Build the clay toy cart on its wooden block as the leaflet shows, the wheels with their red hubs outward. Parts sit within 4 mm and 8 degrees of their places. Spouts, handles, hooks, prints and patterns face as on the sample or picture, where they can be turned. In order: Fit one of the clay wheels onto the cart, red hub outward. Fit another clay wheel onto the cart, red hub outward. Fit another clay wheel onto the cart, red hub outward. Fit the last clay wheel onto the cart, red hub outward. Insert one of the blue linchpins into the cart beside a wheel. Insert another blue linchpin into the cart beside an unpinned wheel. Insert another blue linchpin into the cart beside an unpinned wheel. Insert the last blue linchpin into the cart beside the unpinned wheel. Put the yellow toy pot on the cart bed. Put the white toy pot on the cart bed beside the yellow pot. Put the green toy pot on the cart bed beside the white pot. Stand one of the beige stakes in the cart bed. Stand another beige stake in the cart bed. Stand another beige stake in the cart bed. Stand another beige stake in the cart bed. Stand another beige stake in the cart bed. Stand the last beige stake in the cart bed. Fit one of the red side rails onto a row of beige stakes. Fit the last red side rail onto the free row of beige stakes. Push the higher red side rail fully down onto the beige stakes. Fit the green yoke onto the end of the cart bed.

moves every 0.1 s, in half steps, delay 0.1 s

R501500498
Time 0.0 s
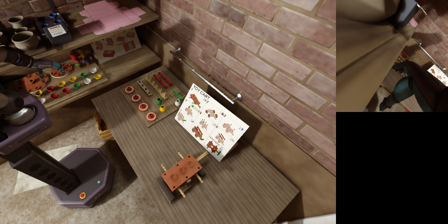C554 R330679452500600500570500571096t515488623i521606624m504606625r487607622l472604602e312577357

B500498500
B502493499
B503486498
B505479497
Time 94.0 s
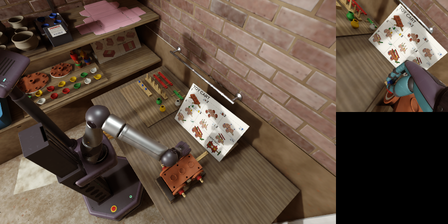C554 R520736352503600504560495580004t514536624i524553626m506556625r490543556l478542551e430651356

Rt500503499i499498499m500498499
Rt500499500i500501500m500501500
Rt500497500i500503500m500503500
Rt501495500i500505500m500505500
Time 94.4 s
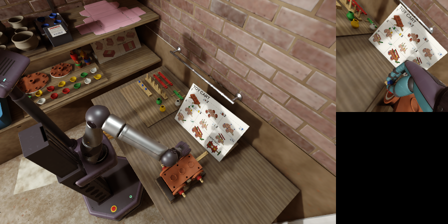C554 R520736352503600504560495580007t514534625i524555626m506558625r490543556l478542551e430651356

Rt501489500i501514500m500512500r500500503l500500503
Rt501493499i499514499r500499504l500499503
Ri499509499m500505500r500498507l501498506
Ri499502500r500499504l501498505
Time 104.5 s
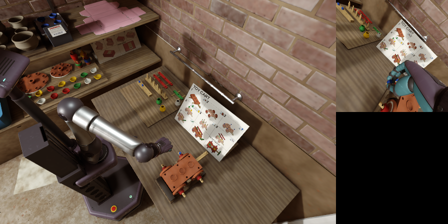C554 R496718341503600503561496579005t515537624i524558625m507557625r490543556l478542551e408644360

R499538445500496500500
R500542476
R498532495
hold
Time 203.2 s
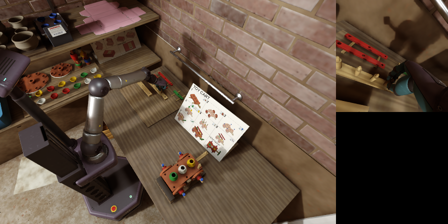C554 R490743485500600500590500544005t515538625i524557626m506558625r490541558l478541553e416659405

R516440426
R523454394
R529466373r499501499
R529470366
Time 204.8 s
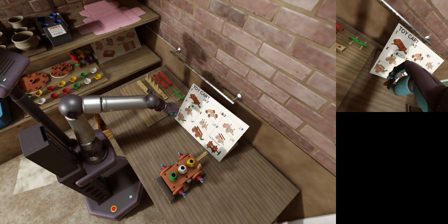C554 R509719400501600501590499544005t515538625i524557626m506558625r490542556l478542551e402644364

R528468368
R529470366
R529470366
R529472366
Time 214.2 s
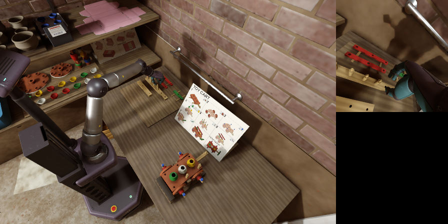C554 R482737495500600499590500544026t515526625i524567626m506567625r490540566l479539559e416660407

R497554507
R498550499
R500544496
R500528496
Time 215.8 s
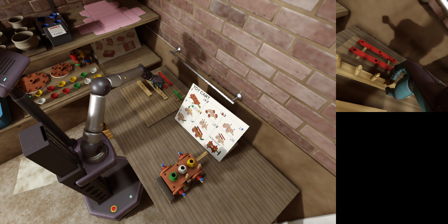C554 R482749496500600499590500544026t515526625i524567626m506567625r490540566l479539559e416663411

hold
hold
hold
Rt500507499i500494500m500495500
hold
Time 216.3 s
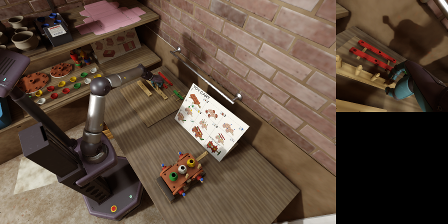C554 R482749496500600500590500544025t515527625i524566626m506567625r490540566l479539559e416663411

Ri500494500m500495500
Rt500504500i500494500m500495500
Rt500503500i500494500m500495500
Rt500503500i500494500m500495500
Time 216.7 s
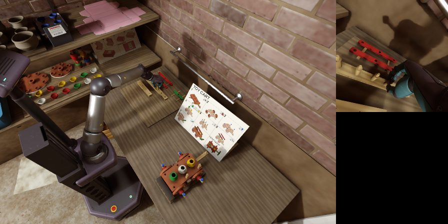C554 R482749496500600500590500544010t515534624i524558626m506560625r490540566l479539559e416663411

Rt500504500i500493500m500495500
Rt500499500i500499499m500495500
Rt500502499i499497498m500499499
Rt501508498i499496498m500498498r500500499l500501499
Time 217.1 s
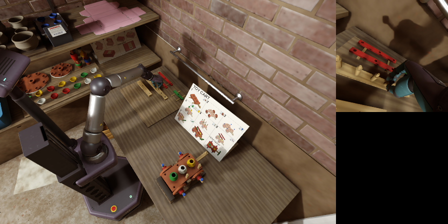C554 R482749496500600500590500544008t515533625i524555625m506556625r490540566l479539559e416663411

Rt501513496i499495498m500498498r500500497l500500497
Rt501510497i499496499l501500497
Ri499495499r500500497l501500497
Rt501507498m500496498r500500497l501501497
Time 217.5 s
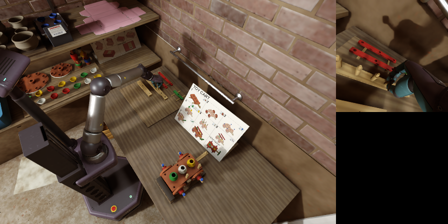C554 R482749496500600500590500544006t515535624i524556626m506557625r490540563l479539556e416663411

Ri499494498
Rr500500497l500500498
Rr500501497l500500498
hold
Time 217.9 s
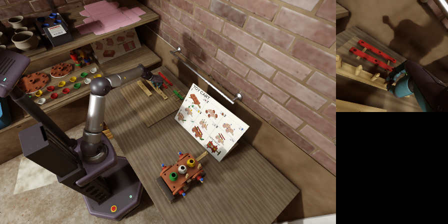C554 R482749496500600500590500544006t515535624i525555626m507557625r490540559l479540553e416663411

R501496498
R501478498t501508498r500501498l500501499
R501456494
R504436482
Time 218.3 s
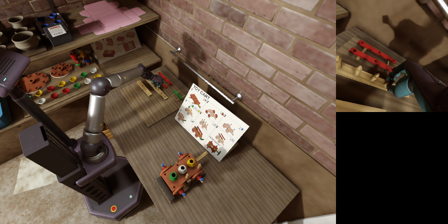C554 R482746496500600500590500544006t515535624i525554626m507557625r490541557l479540552e416662410

R508432462r499501499l500501499
R517444427
R525458395
R530468375
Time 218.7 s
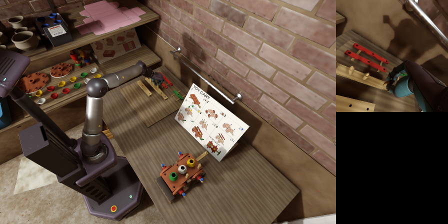C554 R484736486500600500590500544006t515535624i525554626m507557625r490542557l478541551e415656400

R532472370
R532474370
R531474367
R531474367
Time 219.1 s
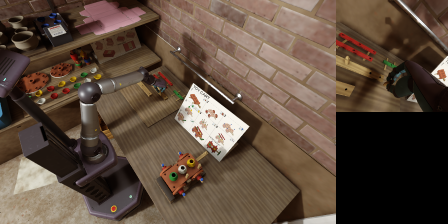C554 R491731460500600500590500544006t515535624i525554626m507557625r490542557l478541551e412649385

R531472367
R532474370
R532474370499498497500
R530474369
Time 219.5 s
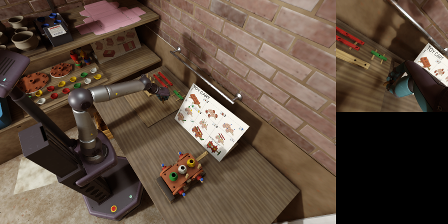C554 R496727440500600500590499544006t515535624i525554626m507557625r490542557l478541551e407645373

R530474369
R528472368500500500500
R528474368t502509497r500501499
R525474366
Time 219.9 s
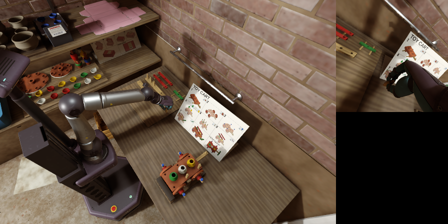C554 R501722417501600500590499544006t515535624i525555626m507557625r490542556l478541551e401644365

R523474366
R520472367
R520474367
R518474368
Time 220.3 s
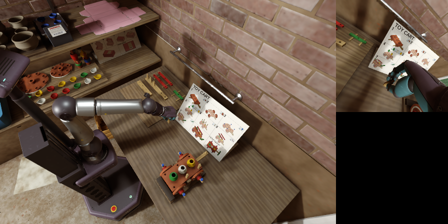C554 R505718394501600500590499544006t516535624i525555626m507557625r490543556l478541551e397643362

R517474365t501509497i498494498
R514474366t501510497
R514474366
R511474367501500498500
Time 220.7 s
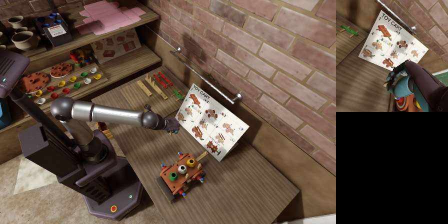C554 R508713368501600500590499544006t516535624i524555626m507557625r490543556l478541551e398643361

R509474366
R508474365
R505474366t502511497
R505474366m499495499
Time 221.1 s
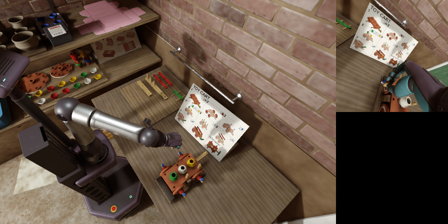C554 R509709347502600501590498544006t516535624i524555626m507557625r490543556l478541551e403644360

R505474366i498493497m499495498
R505476366
R505476366
R503480366
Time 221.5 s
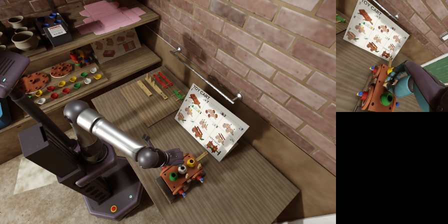C554 R510705323502600501590498544005t516535624i524555626m506556625r490543556l478541551e413645357

R504490373
R502528407
R500562447499500497500
R498574479
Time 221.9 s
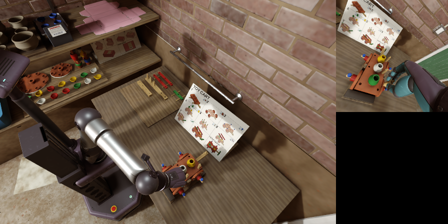C554 R511708305502600501590498544005t516535624i524555626m506556625r490543556l478541551e423649350

R498562495
R498536499500500500500
R499516502t500511496i498493498
hold
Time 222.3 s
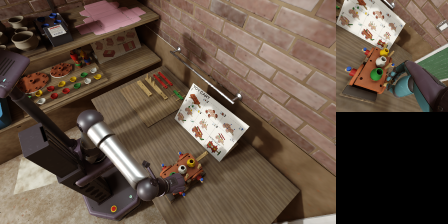C554 R511716305503600501590497544005t516536624i524555626m506556625r490543556l478541551e424650349

hold
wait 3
R497498501
R497500503
hold
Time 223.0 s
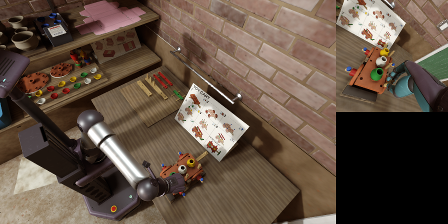C554 R511716305503600501590497544005t515535624i524555626m506556625r490543556l478541551e424649349

hold
hold
R497510501503500499500
R497520501505500498500
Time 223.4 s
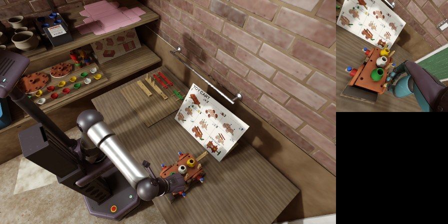C554 R511717305503600502590497544005t515535624i524555626m506556625r490543556l478541551e424649349

R498528499505500498500
R498524499
R498516499
hold
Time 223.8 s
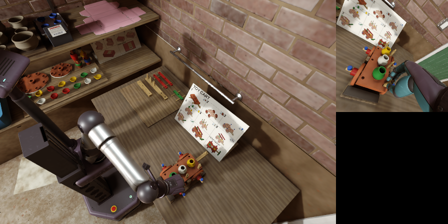C554 R511721305504600503590495544005t515535624i524555626m506556625r490543556l478541551e425650348

hold
hold
R499506502
R499512502
R499512502
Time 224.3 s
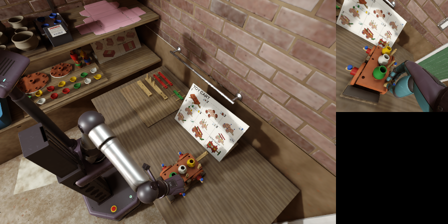C554 R511722305504600503590495544005t515535624i524555626m506556625r490543556l478541551e426650348

hold
hold
hold
Rt500508498i499495498m500497499
Rt500503499i500498499m500499499
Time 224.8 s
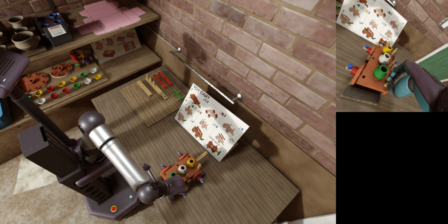C554 R511723305504600503590495544005t515535624i524555626m506556625r490543556l478541551e426650348

Rt500499500i500501500m500501500
Rt500497500i500503500m500503500
Rt500495500i500505500m500505500
Rt500490500i499512499m500511500r500498504l500500503
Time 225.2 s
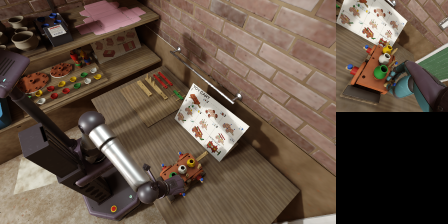C554 R511723305504600503590495544013t515531624i524559626m506561625r490543556l478541551e426650348

Rt500493500m500509500r500499504l500499503
Rt500497500m500505500r500498507l501498506
Ri500502500l500499504
Rr500500504l500500503
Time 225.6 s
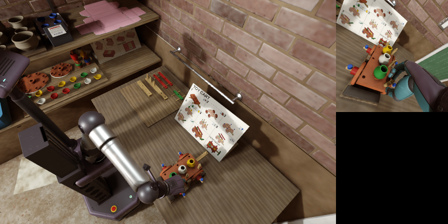C554 R511723305504600503590495544027t515526624i523568625m506568625r490541563l478540556e426650348

R497496501r500500502l500500502
R497478501r500500502
R498456499
R498434499l501500501
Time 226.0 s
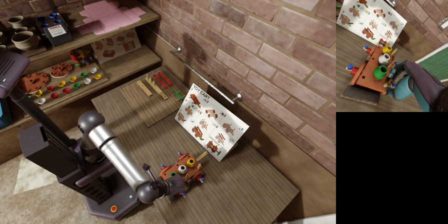C554 R511720305504600503590495544026t515527624i524567625m506568625r490541565l478540558e425650348

R498428505r500500501
R495444540500498500500
R494466576l500499501
R491490612500496500500
